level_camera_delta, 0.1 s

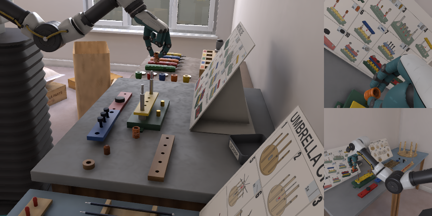R -11 250 1033, 1 100 0, 99 -1 -16, 13, tips 16 33 124, 24 61 125, 7 62 125, -10 42 56, -22 42 51. Base. Camera 1232, 1 40 92, 100 -3 0

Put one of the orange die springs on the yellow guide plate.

R485509473500500501487t499506498i499497499m499496499r500500499l500500500 B500500500
